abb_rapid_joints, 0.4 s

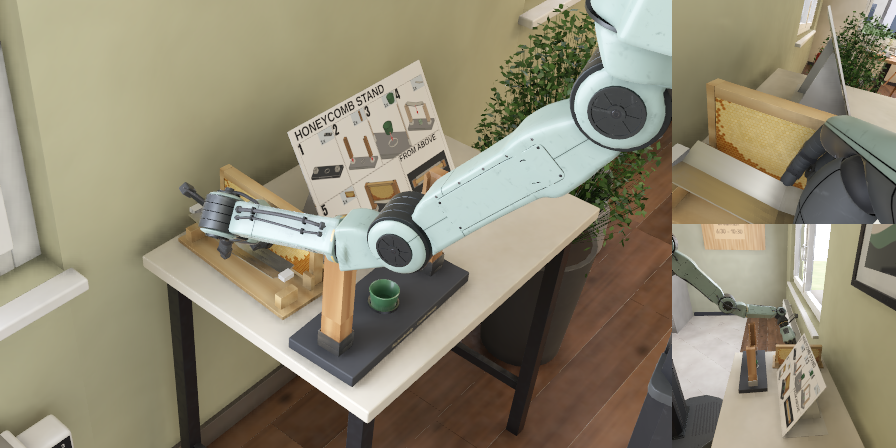R joints -3 33 47 -46 -76 125, 738 -119 77, 38 -13 -91, -25 -97 4, 32, tips 19 20 149, 20 90 150, 8 52 80, -13 49 72. Torso joints 735. Base. Camera -91 1030 1233, 37 -69 -61, -86 -51 5
MoveAbsJ [-3.4,33.2,46.9,-45.8,-76.3,125.2], vmax, fine, tool0;
g_MoveTo 32.3;
Set_thumb [19.0,20.0,148.6];
Set_index [19.8,90.4,150.2];
Set_middle [7.8,52.4,80.3];
Set_ring [-13.3,49.0,71.7];
Set_torso [734.6];
Set_base [0.0,0.0,0.0];

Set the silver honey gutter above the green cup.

MoveAbsJ [-3.4,32.3,51.1,-45.3,-78.6,122.8], vmax, fine, tool0;
g_MoveTo 17.5;
Set_thumb [20.0,28.4,147.6];
Set_index [20.7,82.0,149.1];
Set_middle [7.8,53.4,75.9];
Set_ring [-13.3,50.4,67.7];
Set_base [0.1,0.0,0.0];
